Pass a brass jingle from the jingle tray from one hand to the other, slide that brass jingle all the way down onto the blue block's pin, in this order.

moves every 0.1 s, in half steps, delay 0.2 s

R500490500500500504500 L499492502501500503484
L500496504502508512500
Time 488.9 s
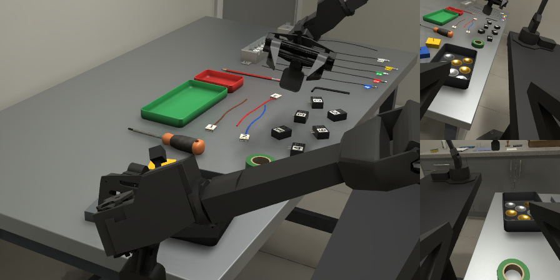C525 R544619577470515406406481527066 L500612446533528590594498466066

L500500511500518528500
L502512518500538549500
L500524526498556570500
L500536532500570582500
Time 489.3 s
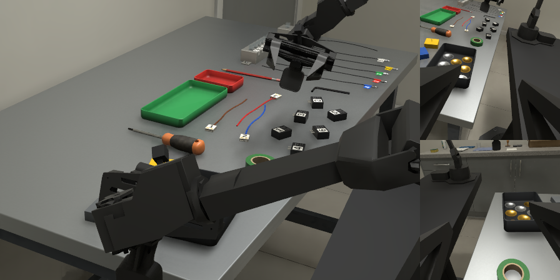C525 R544619577470515406406481527066 L501613447537532587591507459050

L499542536504578588500
L498544538506584588500
L498544538509588585500
L495542539512590584500
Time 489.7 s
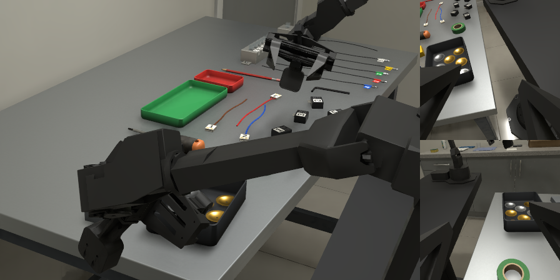C525 R544619577470515406406481527066 L501620451550551570557542429050

L493540540513594581500
L487538542517596578500
L486534546516600573500
L484534552518602569500
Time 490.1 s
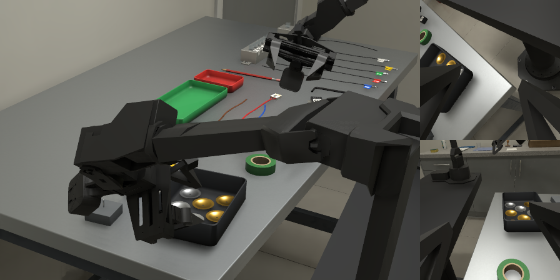C525 R544619577470515406406481527066 L501627456553570547495558419050

L482532555518604568500
L483530560517606565500
L483524564518608563500
L485520569517610561500
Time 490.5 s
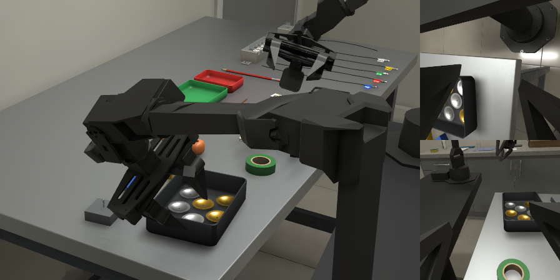C525 R544619577470515406406481527066 L499633463545585526435552445050

L486516574516612558500
L488514579515612555500
L492512585513614555500
L498508592511614554500
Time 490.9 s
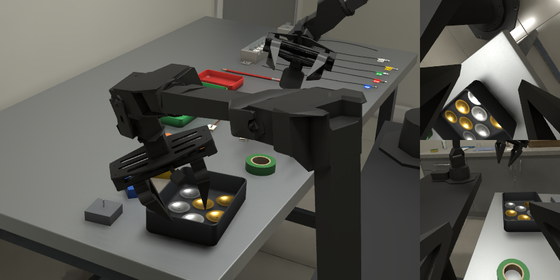C525 R544619577470515406406481527066 L497637472529595510404529499050

L505504597509616553500
L511498601505616552500
L516494605503616551500
L522490608502616550500
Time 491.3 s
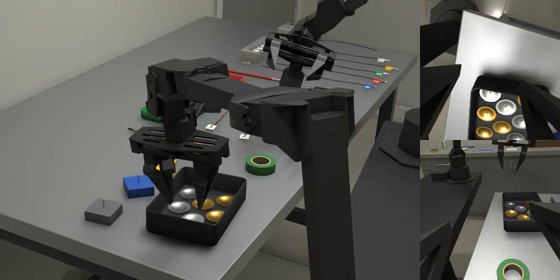C525 R544619577470515406406481527066 L497640485506600503418503557050

L528486608500616549500
L537480612497614551500
L546476617496614552500
L555476621493612555500
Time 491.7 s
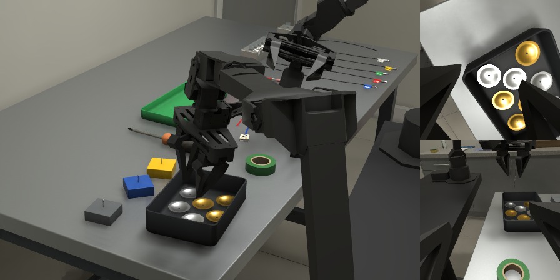C525 R544619577470515406406481527066 L501640500483598504469490595050

L563482624490612556500
L550508606492592548500
L525546579495564535500
L499562551499534519500
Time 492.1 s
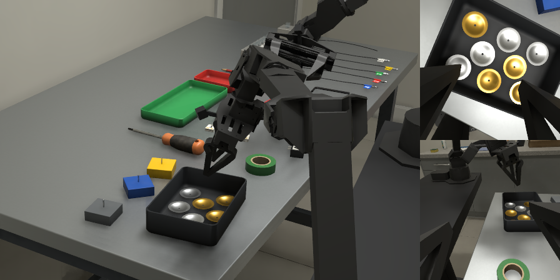C525 R544619577470515406406481527066 L509640517462591515530497595050

L484556530
L483540515500506504500
hold
hold
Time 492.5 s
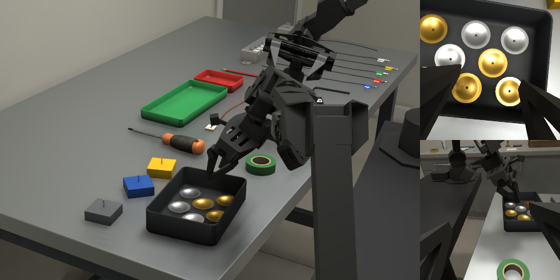C525 R544619577470515406406481527066 L509649523457588520543501590050

hold
L495498502
L491514505504500501500
L487532510506500500500
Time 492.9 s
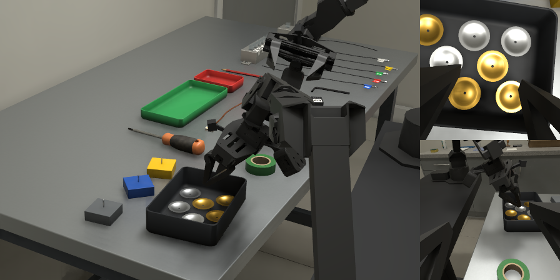C525 R544619577470515406406481527066 L509651524457588520544501590050

L482548512509500499500
L480554512509500499500
L481548510
L486536507
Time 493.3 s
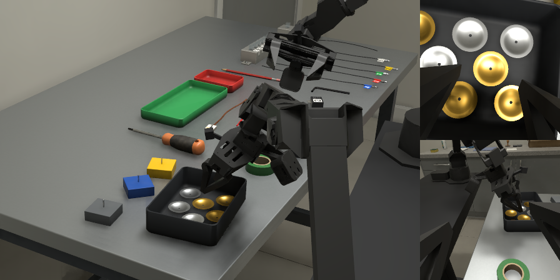C525 R544619577470515406406481527066 L507657525458588522544498590050

L490522504
L494508504
hold
hold
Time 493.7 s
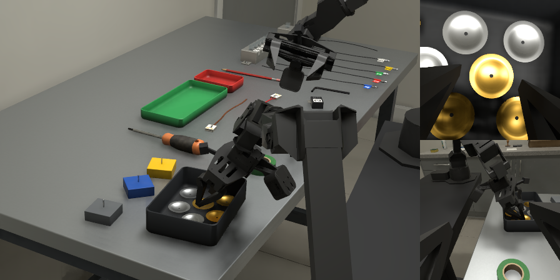C525 R544619577470515406406481527066 L506663526458588523544497590050

L493498506504498501500
L493504508
L490508509506498500500
L489506511
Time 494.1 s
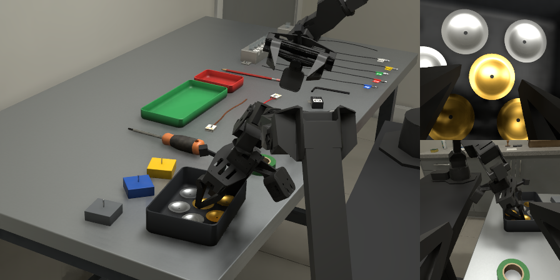C525 R544619577470515406406481527066 L505664526457588523543498590050

hold
hold
hold
L495498502502498501460
